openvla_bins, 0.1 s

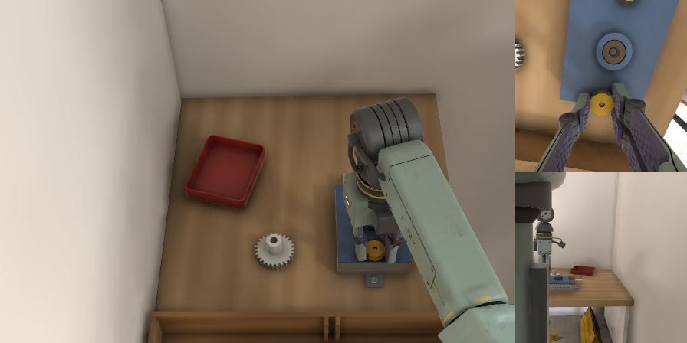R 165 106 1099, 6 62 78, 98 -17 6, 25. Camera 992, -6 -62 -78

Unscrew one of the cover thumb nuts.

128 128 128 125 102 95 0
